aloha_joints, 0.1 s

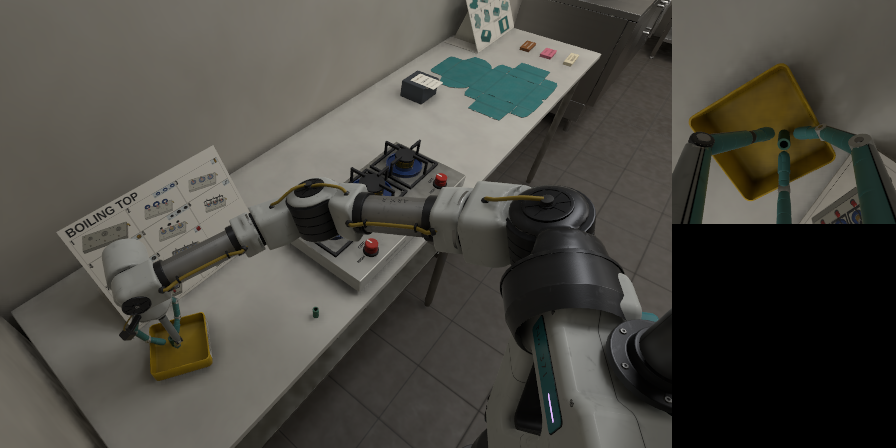R joints 69 22 -83 59 74 -80 69, 705 -181 32, 0 0 -100, 85 -52 0, 27, tips 0 -20 199, 17 10 200, -17 10 199. Torso joints 496. Base. Camera 248 214 946, 11 -67 -73, -98 -18 1
[1.211, 0.377, -1.446, 1.031, 1.284, -1.392, 1.210, 0.16, 0.000, -0.020, 0.199, 0.017, 0.010, 0.200, -0.017, 0.010, 0.199, 0.496, 0.000, 0.000, 0.000]

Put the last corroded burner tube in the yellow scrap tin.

[1.224, 0.389, -1.439, 1.057, 1.288, -1.413, 1.220, 0.16, 0.000, -0.019, 0.199, 0.017, 0.010, 0.199, -0.018, 0.010, 0.199, 0.496, 0.000, 0.000, 0.000]
